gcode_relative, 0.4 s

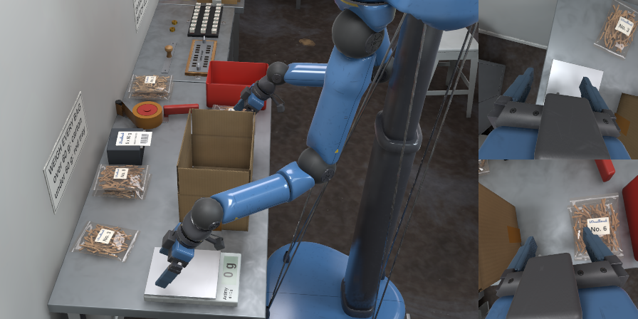R 366 -232 916, 57 0 -82, 0 -100 1, 94. L 504 447 927, 50 3 -86, 7 -100 0, 94. Base. Camera 271 1415 2112, 4 -76 -64, -100 -7 2

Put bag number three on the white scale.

T1 G91 G1 X-0.3 Y0.4 Z0.2
M100 (base) 30.1 -40.2 -8.6
